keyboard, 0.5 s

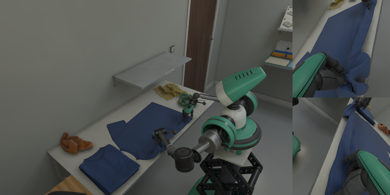R 351 1149 1468, -1 100 -1, -74 -1 -67, 67, tips 15 -10 124, 15 100 125, 6 44 75, -9 40 67, -21 39 60. L 78 1089 1115, 0 100 0, 9 0 -100, 0, tips 16 -43 125, 22 -58 126, 5 -55 126, -12 -49 122, -27 -83 110. Base. Camera 1170, -1 53 85, 100 2 0

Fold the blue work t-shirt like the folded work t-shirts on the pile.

R> r7 q4 x31 thumb 0 20 0 index 0 -16 0
